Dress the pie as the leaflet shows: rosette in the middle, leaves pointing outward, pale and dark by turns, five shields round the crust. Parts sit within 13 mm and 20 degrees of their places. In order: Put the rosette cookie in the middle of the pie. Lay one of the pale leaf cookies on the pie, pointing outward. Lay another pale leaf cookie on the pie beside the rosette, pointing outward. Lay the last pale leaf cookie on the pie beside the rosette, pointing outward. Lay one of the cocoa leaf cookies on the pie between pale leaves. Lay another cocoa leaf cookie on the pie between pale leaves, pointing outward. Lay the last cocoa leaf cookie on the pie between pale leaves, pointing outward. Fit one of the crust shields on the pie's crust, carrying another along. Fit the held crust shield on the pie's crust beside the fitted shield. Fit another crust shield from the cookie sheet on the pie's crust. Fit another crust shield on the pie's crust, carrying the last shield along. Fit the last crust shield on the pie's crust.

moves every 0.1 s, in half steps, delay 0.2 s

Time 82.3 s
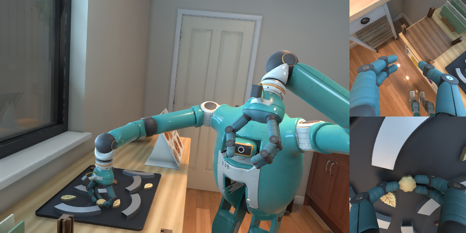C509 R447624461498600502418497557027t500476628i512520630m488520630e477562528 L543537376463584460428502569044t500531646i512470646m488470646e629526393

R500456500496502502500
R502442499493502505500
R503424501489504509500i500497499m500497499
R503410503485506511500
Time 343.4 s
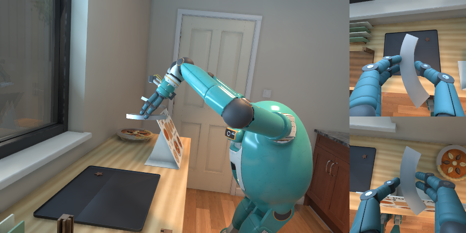C509 R476541608450587499494498600031t500476645i512524646m488524646e558502658 L479539488444583493512516598027t500522645i512479646m488477646e554524439

B494463512
B494462512
B495462512
B494461512
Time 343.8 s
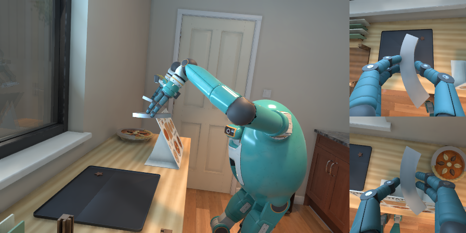C509 R476540618450587498491498600031t500476645i512524646m488524646e557502672 L483539498445583491509516598027t500522645i512479646m488477646e560524452

B494461512
B494460512
B494460512
B494460512
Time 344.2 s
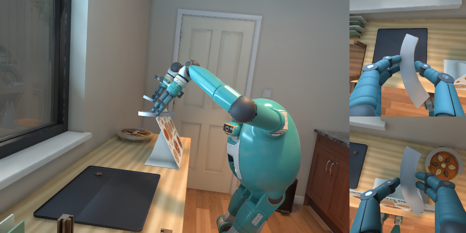C509 R476540631450587496487498599031t500476645i512524646m488524646e554502687 L488539512445583489505516599027t500522645i512479646m488477646e566524468

B494460513
B494460513
B493460512
B493459512
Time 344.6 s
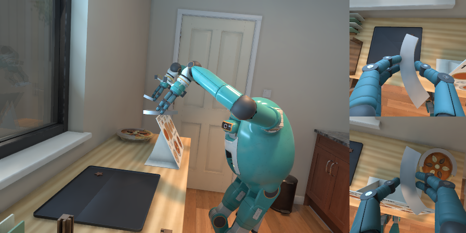C509 R475541643451587494483498599031t500476645i512524646m488524646e551502702 L491539524445583487501516599027t500522645i512479646m488477646e571524483

B494459513
Ri500498500m500497499 B494460513
B494460512
B494461512
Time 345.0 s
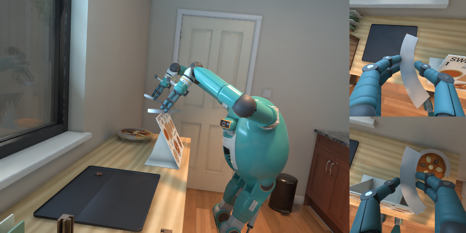C509 R474540656451587492479498598031t500476645i512524646m488524646e548502717 L495539538446583485497516599027t500522645i512479646m488477646e576524500

B494461512
B494461512
B494462512
B494463512
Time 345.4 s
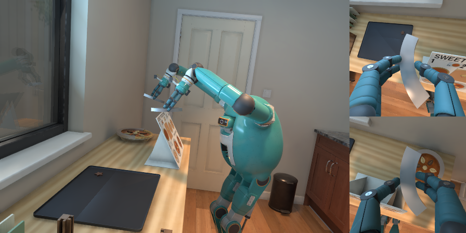C509 R472540668451587490476498597031t500476645i512524646m488524646e543502732 L498539550447583483493516598027t500522645i512479646m488477646e580524515

B494463511
B495463511
B495464511
B495465511
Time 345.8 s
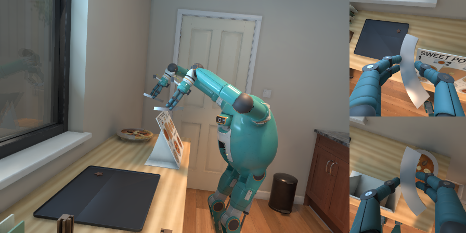C509 R470540679452587488472498596031t500476645i512524646m488524646e539502746 L500539563447583481490516598027t500522645i512479646m488477646e584524531

B494467510
B494468510
B495468510
B496469510
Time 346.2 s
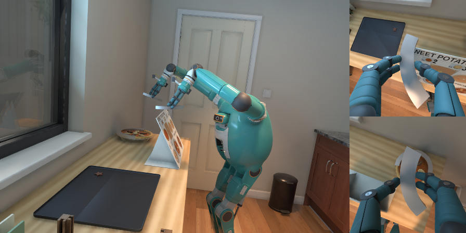C509 R467541689452587487469498595031t500476645i512524646m488524646e534502759 L501539574448583479486516598027t500522645i512479646m488477646e586524545

B496470509
B495471509
B495472508
B496474508
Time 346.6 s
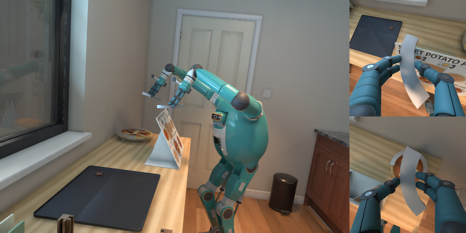C509 R465541698453587485466498594031t500476645i512524646m488524646e530502770 L502539584449583478484516597027t500522645i512479646m488477646e588524558

B496475508
B496476508
B497478507
B497480506
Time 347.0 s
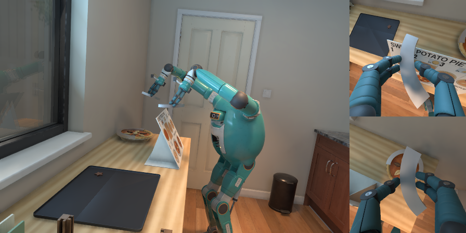C509 R463541706453587484464498593031t500476645i512524646m488524646e526502779 L503539593449583476481516597027t500522645i512479646m488477646e589524569

B497481506
B497482505
B497483505
B497485505
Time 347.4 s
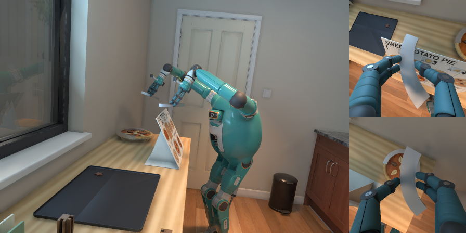C509 R461541711453587483462498593031t500476645i512524646m488524646e523502787 L504539599450583475479516597027t500522645i512479646m488477646e590524578

B498487504
B498488503
B498489503
B499491503
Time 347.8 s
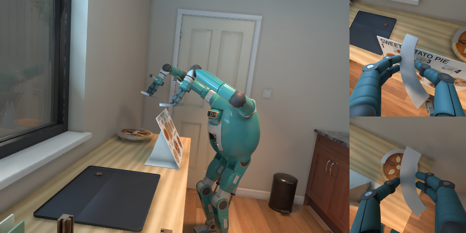C509 R460540716453587482461498592031t500476645i512524646m488524646e520502792 L504539604450583475478516596027t500522645i512479646m488477646e591524584

B499493503
B499495502
B499497501
hold
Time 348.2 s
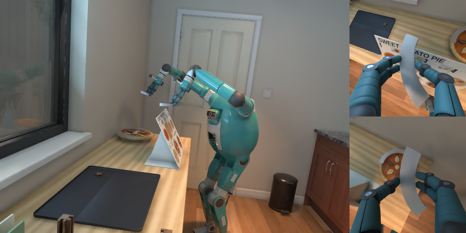C509 R459541718454587482460498592031t500476645i512524646m488524646e519502795 L504539607450583474477516596027t500522645i512479646m488477646e591524588

hold
hold
R512512484504486501500
R525524469507470501500
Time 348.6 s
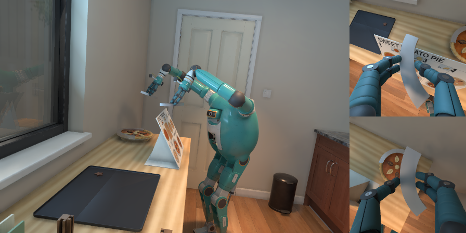C509 R459540719454587482460498592031t500476645i512524646m488524646e518502796 L504539607450583474477516596027t500522645i512479646m488477646e591524589

R525534466508464500500
R521542470508464500500
R517548477510466501500
R515550481509466503500
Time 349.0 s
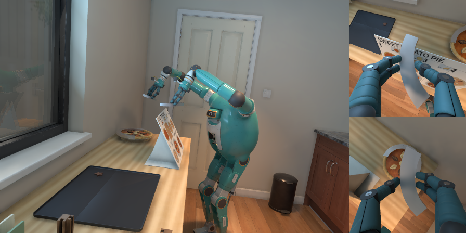C509 R464546713458588477442493581031t500476645i512524646m488524646e517503795 L504539607450583474477516596027t500522645i512479646m488477646e591524589

R511552483507466501500
R511554486508466500500
R510554487508464500500
R508554489508464500500e493516499
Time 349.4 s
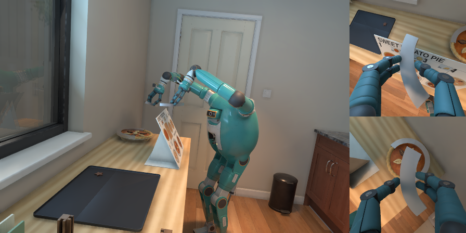C509 R467556709462589473425488565031t500476645i512524646m488524646e515508794 L504539607450583474477516596027t500522645i512479646m488477646e591524589

R507554490509466503500
R506554491509466503500
R504556493508466500500
R503556494508466500500
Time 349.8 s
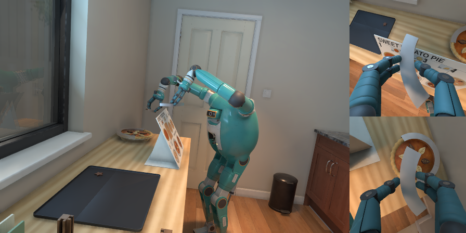C509 R469570706470590470409483538031t500476645i512524646m488524646e513512794 L504539607450583474477516596027t500522645i512479646m488477646e591524589

R503556494510466501500
R503556494509466503500
R503556497509466503500
R503556497510466501500
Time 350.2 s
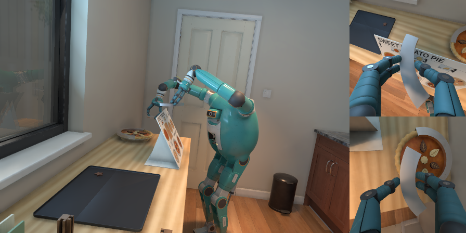C509 R470583704478592469403480512031t500476645i512524646m488524646e510518792 L504539607450583474477516596027t500522645i512479646m488477646e591524589

R501556496508466500500
R500556497508466500500
R499554499509466503500
R500550500509468503500e493520485
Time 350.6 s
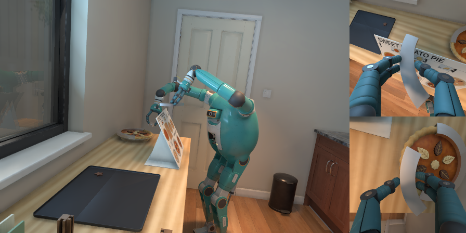C509 R470595704485594470403480485031t500476645i512524646m488524646e508525789 L504539607450583474477516596027t500522645i512479646m488477646e591524589

R500530500504480501500e496510487
R500510500
R500500500500500500500
hold
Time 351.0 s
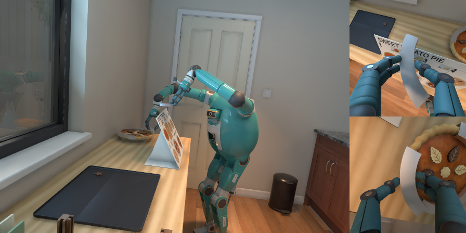C509 R470604703489595472408480466031t500476645i512524646m488524646e506530786 L504539607450583474477516596027t500522645i512479646m488477646e591524589

R500500500
R500506500500498497500
R501512501499498496500t500502500i500496499m500497500
R501516501
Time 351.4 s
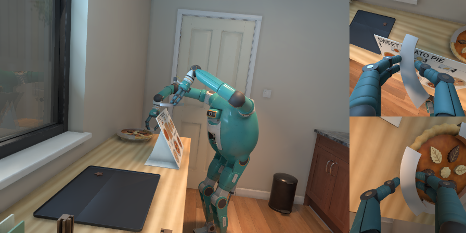C509 R470604703490595472408480466031t500476645i512524646m488524646e506530786 L504539607450583474477516596027t500522645i512479646m488477646e591524589

R497516500
R494512497501500499500t500504499
R491506497501498499500
R491504497501498496500
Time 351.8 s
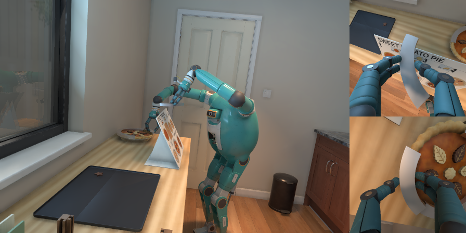C509 R470608704492596472408482465031t500475645i512523646m488523646e506532786 L504539607450583474477516596027t500522645i512479646m488477646e591524589

R494504500506498491500
R494504500507498487500
R494506500507498484500
R499508501508498486500
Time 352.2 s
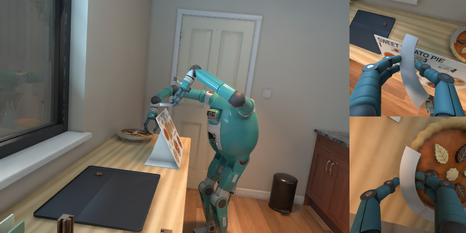C509 R469609703497597474408487463031t500475645i512523646m488524646e505533783 L504539607450583474477516596027t500522645i512479646m488477646e591524589

R499506501508496489500
R499502501504498493500
hold
hold
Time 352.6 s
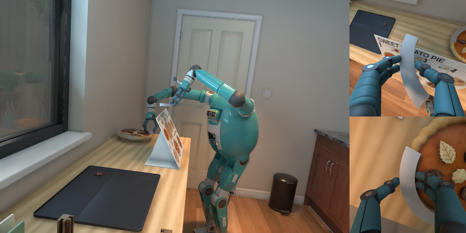C509 R468610704507598480408499461031t500475645i512523646m488524646e504536777 L504539607450583474477516596027t500522645i512479646m488477646e591524589

R500502500i500498500
Rt500501500i500499500m500499500 Lt500495499i500503499
Rt500499500i500501500m500501500
R499496501t500498500i500502500m500503500
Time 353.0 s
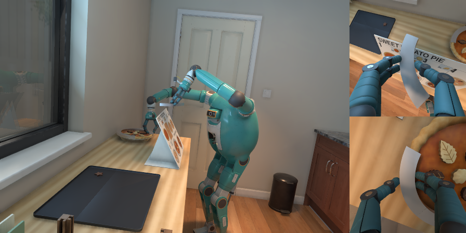C509 R469610704507598480408499461031t500475645i512523646m488524646e504536777 L504539607450583474477516596027t500522645i512479646m488477646e591524589

R499486501t500498500i500502500
R500474500i500502500
R503460500497508500500t500499500
R501452501496520501500t500499500m500501500
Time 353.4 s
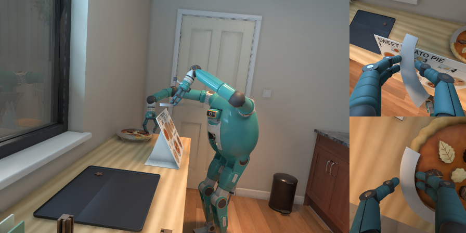C509 R468608704507598480408499461035t500473645i512525647m488526646e504535777 L504539607450583474477516596027t500523645i512479646m488477646e591524589

R500446503494528503500i500501500
R501446501492532503500
R501444501492534503500e512462528
R500444503492536503500e512460525
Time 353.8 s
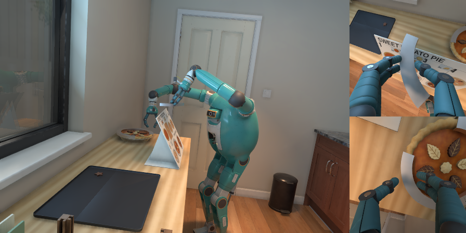C509 R468597704502597475403496477037t500472645i512526647m488527646e505530781 L504539607450583474477516596027t500523645i512479646m488477646e591524589

R500444503492536503500
R500448503492534503500
R500444503493534504500
R500444506493536504500
